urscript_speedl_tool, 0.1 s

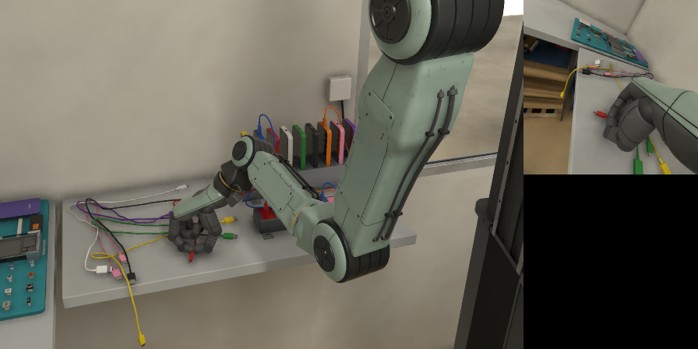R -153 761 1071, -3 99 -12, -97 0 24, 0, tips 22 48 129, 25 62 131, 8 53 83, -14 49 75. Camera 1612, 0 47 88, 100 1 0

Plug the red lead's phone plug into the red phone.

speedl(in_tool([0.005, 0.000, -0.039, 0.00, 0.00, 0.00]), a=5)
rq_move(255)
set_thumb([0.000, 0.000, 0.000])
set_index([0.000, 0.000, 0.000])
set_middle([0.000, 0.001, -0.024])
set_ring([0.000, 0.010, -0.017])
